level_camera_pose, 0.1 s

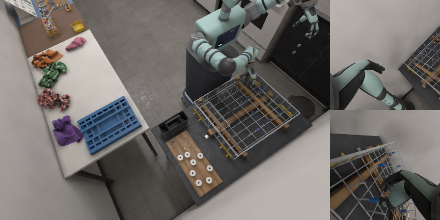R 462 1102 730, -29 94 -17, 52 1 -85, 18, tips 6 25 102, 20 55 105, 5 55 105. L 644 735 789, 0 100 0, -52 0 85, 81, tips 13 10 103, 18 -89 104, 3 -90 105. Base. Camera 2101, -9 89 44, 100 10 0
R615776432471594483552501415018t500500500i500500500m500500500 L661684447500600500448500585081t500500500i500500500m500500500 B500500500

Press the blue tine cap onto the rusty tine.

R615779432471594482552500415022t513495503
